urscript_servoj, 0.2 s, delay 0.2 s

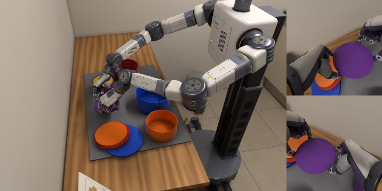R joints 67 21 -80 53 81 -33 29, 733 -54 87, -6 47 -88, 99 14 1, 43, tips 9 7 124, 13 87 125, 6 44 68, -10 41 60, -22 40 54. L joints 72 17 -84 66 41 -63 70, 716 68 112, 1 -7 -100, -99 -16 0, 44, tips 10 -6 124, 13 -86 125, 6 -44 68, -10 -41 60, -21 -40 55. Torso joints 766. Base. Camera 739 955 935, -17 -75 -64, -97 23 -1
servoj([1.1636, 0.3584, -1.3900, 0.9309, 1.4072, -0.5845, 0.4992]) # right
rq_move(140) # right
set_thumb([0.009, 0.007, 0.124]) # right
set_index([0.013, 0.087, 0.125]) # right
set_middle([0.006, 0.044, 0.068]) # right
set_ring([-0.010, 0.041, 0.060]) # right
set_little([-0.022, 0.040, 0.054]) # right
servoj([1.2586, 0.2985, -1.4702, 1.1551, 0.7197, -1.1002, 1.2138]) # left
rq_move(137) # left
set_thumb([0.010, -0.006, 0.124]) # left
set_index([0.013, -0.086, 0.125]) # left
set_middle([0.006, -0.044, 0.068]) # left
set_ring([-0.010, -0.041, 0.060]) # left
set_little([-0.021, -0.040, 0.055]) # left
set_torso([0.766])
set_base([0.000, 0.000, 0.0000])

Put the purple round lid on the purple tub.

servoj([1.2085, 0.5236, -1.4148, 1.0896, 1.4110, -0.6030, 0.5009]) # right
rq_move(180) # right
set_thumb([0.015, 0.011, 0.124]) # right
set_index([0.016, 0.082, 0.125]) # right
set_little([-0.021, 0.040, 0.055]) # right
servoj([1.2861, 0.1944, -1.4821, 1.1531, 0.6856, -1.1105, 1.3172]) # left
rq_move(177) # left
set_thumb([0.016, -0.011, 0.124]) # left
set_index([0.015, -0.081, 0.125]) # left
set_middle([0.006, -0.044, 0.067]) # left
set_little([-0.021, -0.040, 0.054]) # left
set_base([0.000, 0.000, -0.0003])
